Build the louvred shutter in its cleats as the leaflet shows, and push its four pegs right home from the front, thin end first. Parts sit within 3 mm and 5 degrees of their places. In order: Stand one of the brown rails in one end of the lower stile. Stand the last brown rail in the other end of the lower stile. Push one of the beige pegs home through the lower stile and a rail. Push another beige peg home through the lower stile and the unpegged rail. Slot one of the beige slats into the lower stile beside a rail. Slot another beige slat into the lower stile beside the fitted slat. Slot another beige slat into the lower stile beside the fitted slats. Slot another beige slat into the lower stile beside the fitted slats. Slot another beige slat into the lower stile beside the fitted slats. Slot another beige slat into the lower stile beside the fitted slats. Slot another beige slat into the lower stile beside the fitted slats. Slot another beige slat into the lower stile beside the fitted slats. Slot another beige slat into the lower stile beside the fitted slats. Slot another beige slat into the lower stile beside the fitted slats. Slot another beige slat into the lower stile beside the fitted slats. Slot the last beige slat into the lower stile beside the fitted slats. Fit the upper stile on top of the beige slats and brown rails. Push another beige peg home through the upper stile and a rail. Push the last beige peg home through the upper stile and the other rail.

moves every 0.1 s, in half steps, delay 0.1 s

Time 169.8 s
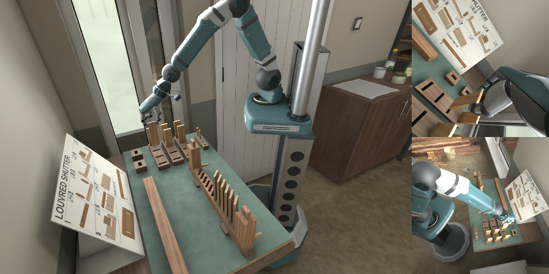C533 R434616459492598515411500454019t515523624i515569625m507544565e528507484

R541498414500480500500
R543500408501478498500m500501499
R547500406498478499500
R551500404498478499500
R558500408498478499500
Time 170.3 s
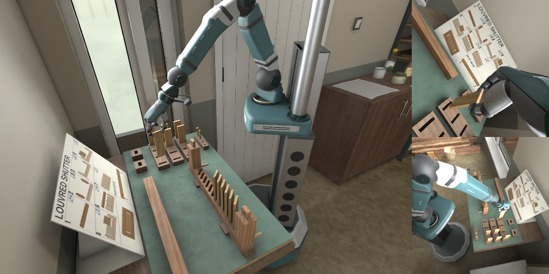C533 R445615435489598514422500438019t515523624i515569625m507545563e532506479

R564500413498478499500
R569500417498478499500
R574500420500478500500
R577500422500478500500
R577500422498478499500
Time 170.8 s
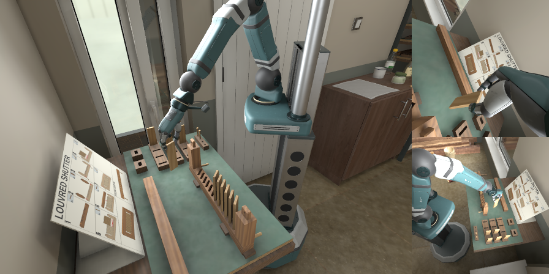C533 R463615414487598512437501423019t515523624i515569625m507545563e537505473

R580500425498478499500
R582500429498478499500
R587498435500478500500
R590498445500478500500
R585500456498480499500
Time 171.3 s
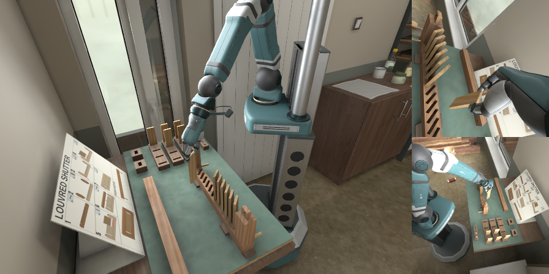C533 R484615395484598509454501411019t515523624i515569625m507545563e544504469

R575500466498484499500
R558508475498488499500
R537522483500492500500
R520528490t499509498
R509522494
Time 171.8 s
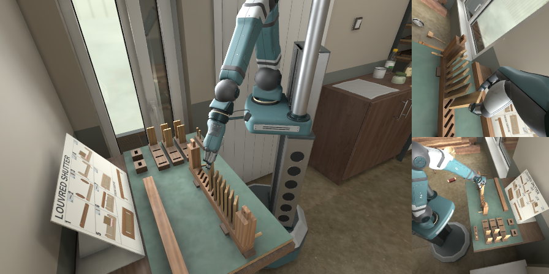C533 R498618388483598506465500406019t515523624i515569625m507545563e548504467

R504514498500500500500
hold
hold
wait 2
R500500503500500500500
hold
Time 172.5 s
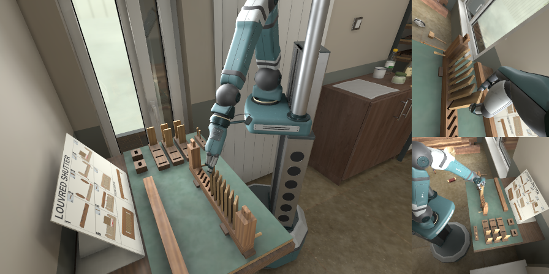C533 R499621388484598506466500406019t514523624i515569625m507545563e547505464

R500498500t502509498
hold
R500500500
hold
R500502500
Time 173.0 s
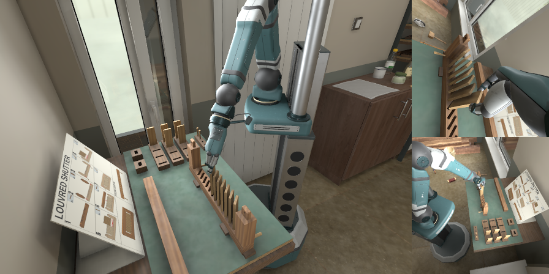C533 R499621388484598506466500406019t515523624i515569625m507545563e547505465

R500508497
R500512497
R500512500
R502512501
R500512503
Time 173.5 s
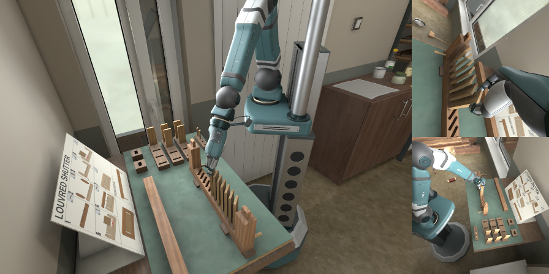C533 R499623388484598506466500406019t515523624i515569625m507545563e546506463

R499512502
R500510500
R500506500
hold
hold
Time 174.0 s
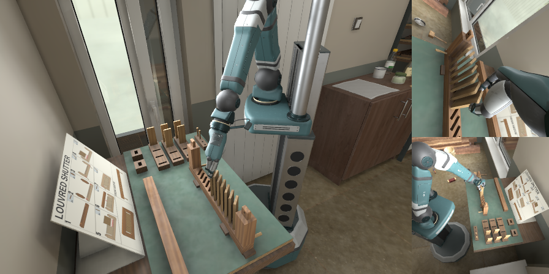C533 R499626388484598506466500406019t515523624i515569625m507545563e545507462

Rt500505499i501496499
Rt500501500i500500501
Rt500498500i500502500
Rt500496500i500504500
Rt500494500i500506499m500499503
Ri500505500m500499506
hold
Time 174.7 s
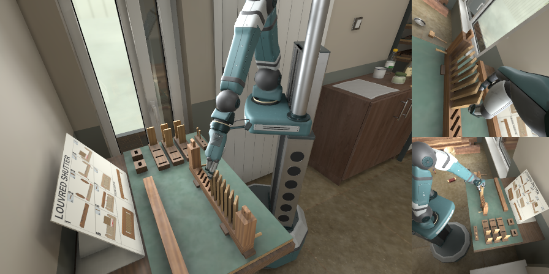C533 R499626388484598506466500406025t515519624i515574625m507545564e545507461

Rt500499500m499500506
R500496500m499500506
R500488500
R499474502
R500456503
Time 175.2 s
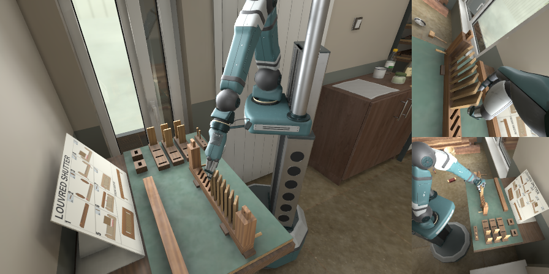C533 R499625388484598506466500406029t515516624i515577625m506544573e546506462

R493450512500504500500
R483454527500508500500
R470470547500512500500
R459486566500516500500
R448496581502520501500
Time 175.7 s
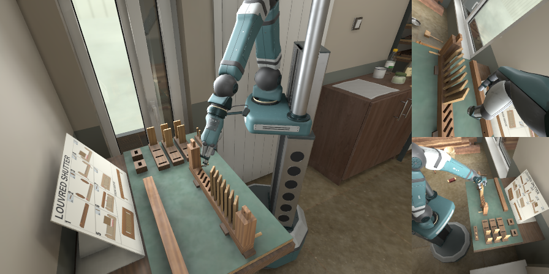C533 R496614394484599506461500408029t515516624i515577625m506544574e550502471

R442500589502522501500
R440500592502524501500
R436500594502526501500
R436500597502526501500
R436500597502526501500
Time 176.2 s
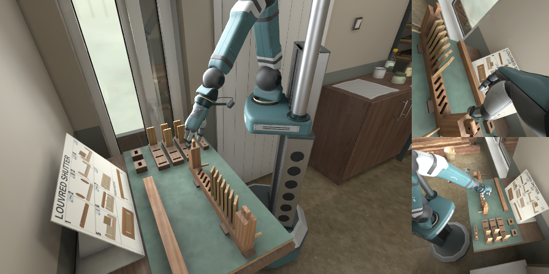C533 R481614417486598510442500418029t515516624i515577625m506544574e550500479

R438500598502526501500
R436500597502526501500
R436500597502526501500
R438500598502526501500
R437500600502526501500
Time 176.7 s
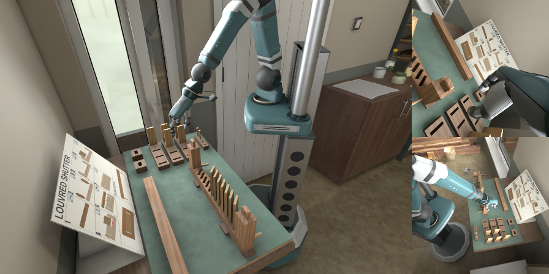C533 R466613441488598514424500435029t515516624i515577625m506544574e548500485

R438500601502526501500
R442506596502524501500
R447516585502520501500
R457536568502516501500
R470556547502510501500
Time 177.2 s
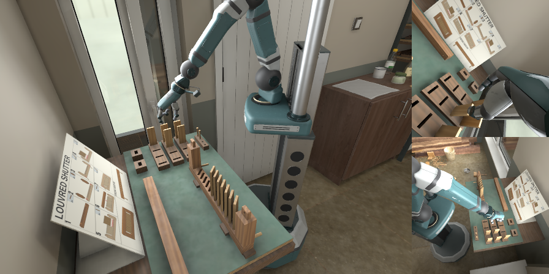C533 R451615465492598517411500454029t515516624i515577625m506544574e541501488

R484566528
R495562514502502501500
R498548506
R500532503
R502518501
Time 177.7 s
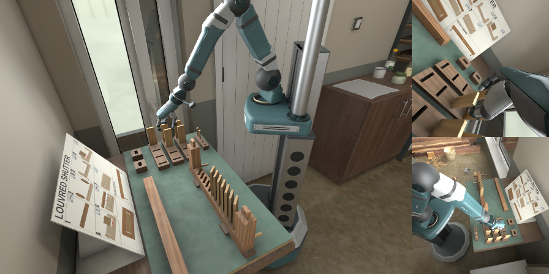C533 R447630471492598518409500458029t515516624i515577625m506544574e528507487

R500506500
R500502500
hold
hold
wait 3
Rt500512500i500488500
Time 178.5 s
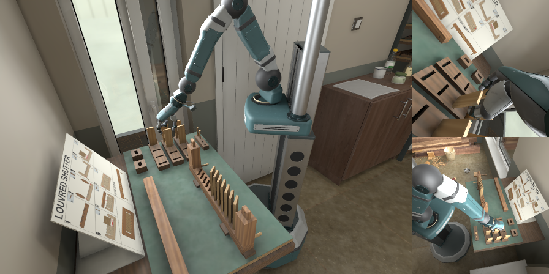C533 R447632471492598518409500458029t515516624i515577625m506544574e526508487

Rt501504500i501496500
Rt500503500i500496500
Rt501500500i500497499
Rt500505499i500492499m500500499
Rt501509499i501489498m500500497
R500496500i501491498
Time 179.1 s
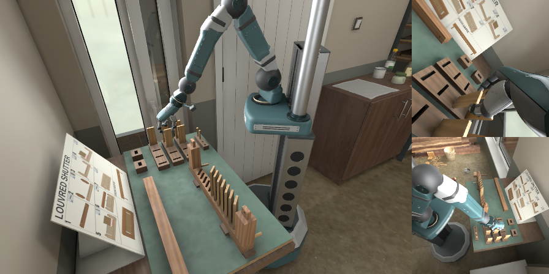C533 R447632471492598518409500458020t515522624i515570625m506544574e526508487

R500488500t501510498i501491498m500500497
R500474500m500500497
R500458500m500500497
R501446498t500509498m500500497
R502438494500498500500
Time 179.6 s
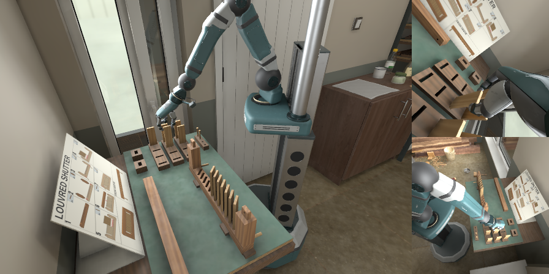C533 R447627471492598518409500458019t515523624i515569625m506544569e530506487

R507444480500494500500m500500497
R515464459500490500500
R525482436500484500500m501500497
R532494416500480500500
R537498406500476500500
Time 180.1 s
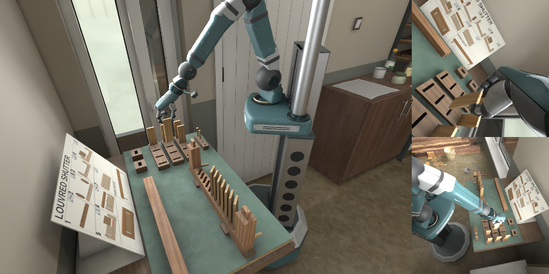C533 R450615463490598517413500451019t515522624i515569625m506544565e540502487

R541500401500474500500m500501499
R542502399500474500500
R543502398498476499500
R544500396498476499500
R547500396500474500500
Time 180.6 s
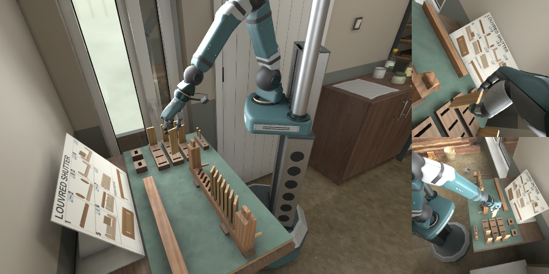C533 R460615438486598515426500433019t515522624i515569625m507545563e542502481

R550500398500474500500
R552502399498476499500
R553502400498476499500
R558500401497476500500
R567500413497476500500
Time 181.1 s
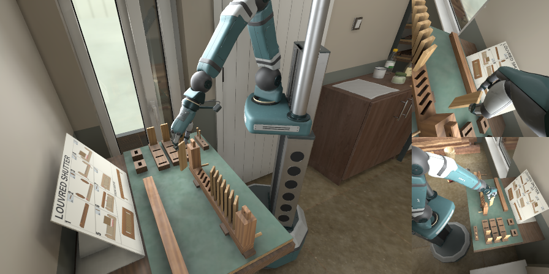C533 R472615412484598512444501417019t515522624i515569625m507545563e543503474

R579498429500476500500
R585498448500478500500
R579500466498482499500
R563508479498488499500
R541522488498492499500
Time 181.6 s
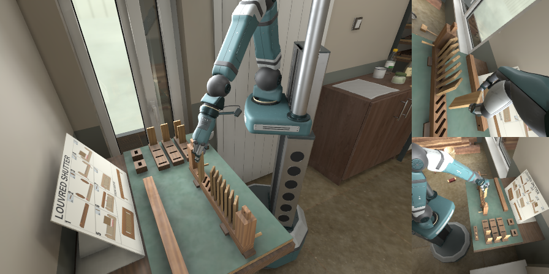C533 R491615395481598508462500408019t515522624i515569625m507545563e548503470

R523528492
R511524495
R504514498
hold
hold
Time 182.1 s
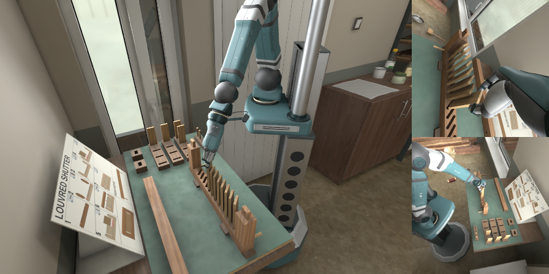C533 R497621394481598507465500406019t515522624i515569625m507545563e548504467

hold
R500500500
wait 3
R500504503
R500510503
R499514502
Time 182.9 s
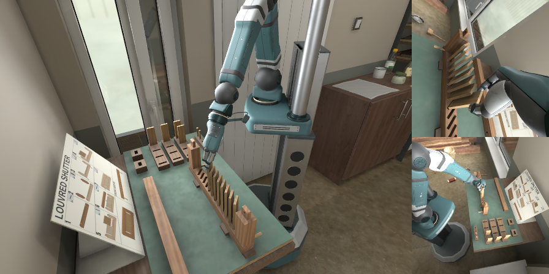C533 R497622394481598507465500406019t515522624i515569625m507545563e547504467

R499514502
R500512500
R500512500
R500510500502498501500
R500508500
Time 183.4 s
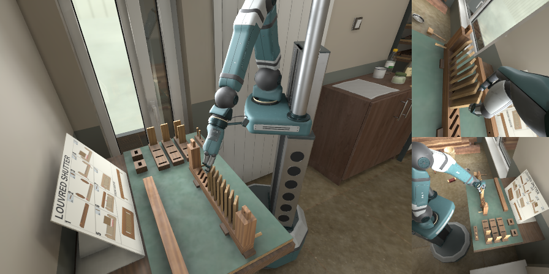C533 R497625394481598507465500406019t515522624i515569625m507545563e546505465

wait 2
Rt501507499i501494499
Rt500502500i500498500
Rt500499500i500501500
Rt500497500i500503500
Rt500495500i500505500
Rt500494500i500507500m500499505
Rt500497500i500505500m500498507
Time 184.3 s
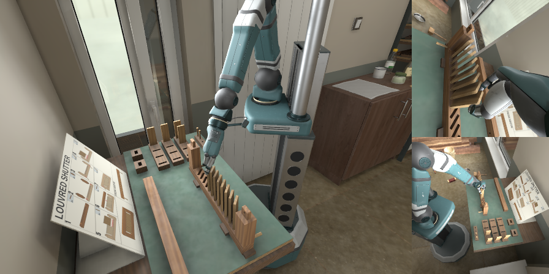C533 R497626394481598507466500406025t515518624i515573625m507545563e545506464

Rm500499508
Rm499500506
R500492500m499501504
R500482500
R499468502
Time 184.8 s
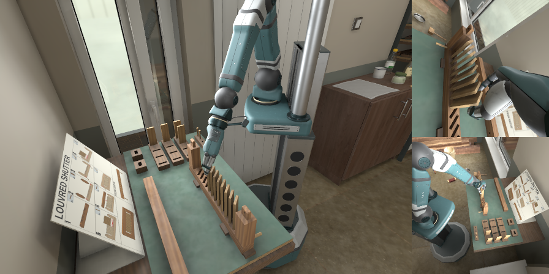C533 R497625394481598507466500406029t515516624i515577625m506544573e546505465

R499456504500502500500m500500501
R493452517500504500500
R485456534500508500500
R477474555500512500500
R469490572500516500500
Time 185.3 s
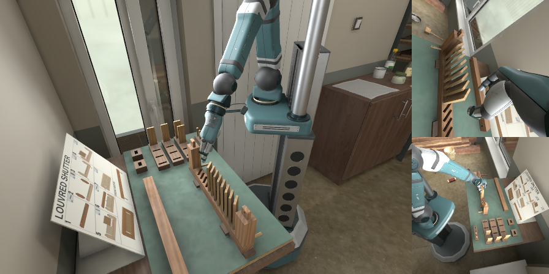C533 R494614399481598507462500408029t515516624i515577625m506544574e551502473

R464498586502520501500
R460500595502522501500
R458500598502524501500
R455500598502524501500
R455500601502526501500
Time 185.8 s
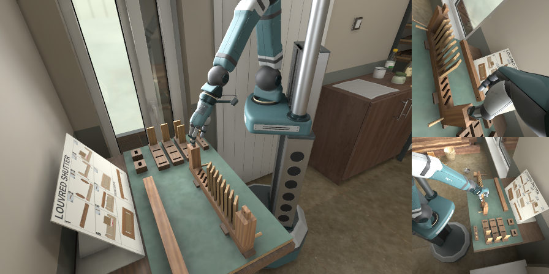C533 R485613422483598511444500417029t515516624i515577625m506544574e554499483

R455500601502526501500
R455500601502528501500
R454502603502528501500
R454500603502528501500
R456500604503528500500
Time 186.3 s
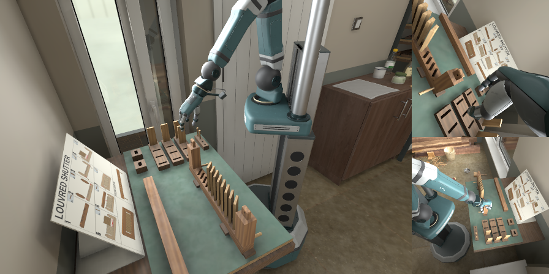C533 R475613448486598515425499433029t515516624i515577625m506544574e556498489

R456500604503528500500
R457502602502528501500
R461514593502524501500
R468528578502520501500
R477548555502514501500
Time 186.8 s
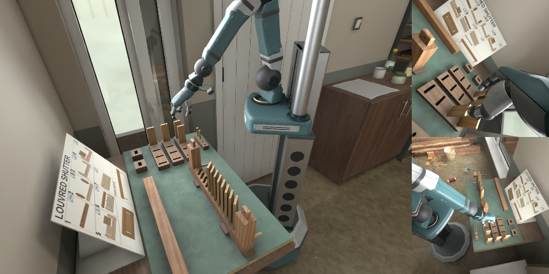C533 R465615472490598519411500454029t515516624i515577625m506544574e553498491

R487564535
R493564520502502501500
R498554509
R499536504
R500522503
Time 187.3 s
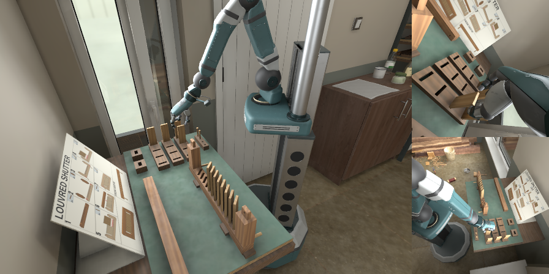C533 R462630478491597520409500458029t515516624i515577625m506544574e538502490

hold
R502504501500500500500
hold
hold
hold
hold
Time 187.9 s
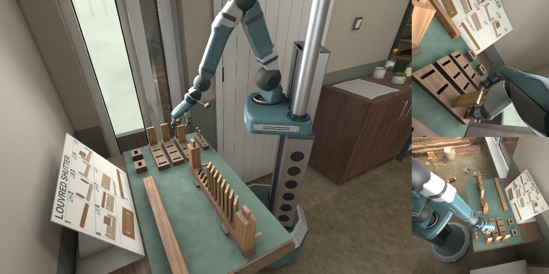C533 R463632479491597520409500458029t515516624i515577625m506544574e535503489

hold
Rt501512500i500488500
Rt501504500i500496500
Rt500503500i500496500
Ri500497499
Rt500505499i500492499m500500499
Rt501509498i501489498m500500497
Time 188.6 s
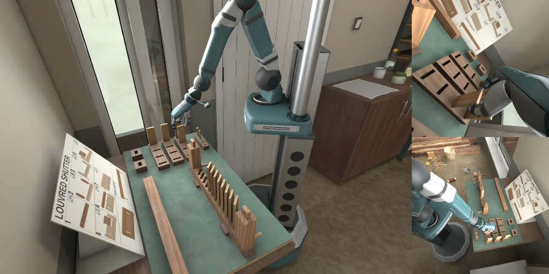C533 R462632479491597520409500458021t515521624i515571626m506544574e535503489

R500496500t501509498
R500488500t500509498m500500497
R500476500i501491498m500500497
R500460500m500500497
R500446497m500500497
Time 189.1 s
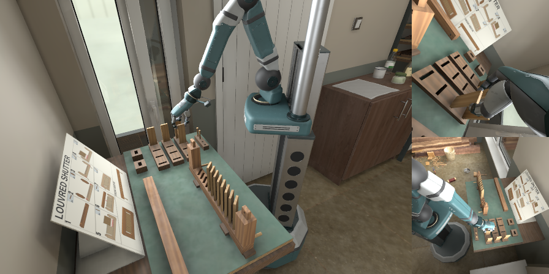C533 R462630479491597520409500458019t515523624i515569625m506544570e538502490

R499438494
R500444480500494500500t501509499m500500497
R501464458500488500500
R499482434500482500500m500500497
R498494414500478500500
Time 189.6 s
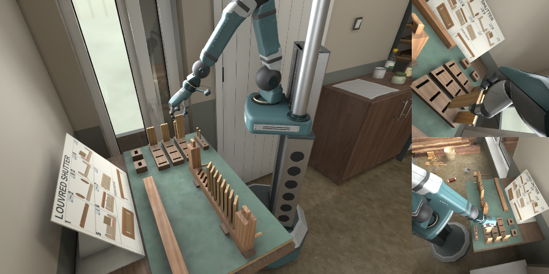C533 R462616474489597520411500454019t515523624i515569625m506544565e550499491

R499498403500476500500
R501500394500474500500m500501499
R502500390500474500500
R505500389498476499500
R512502389498476499500
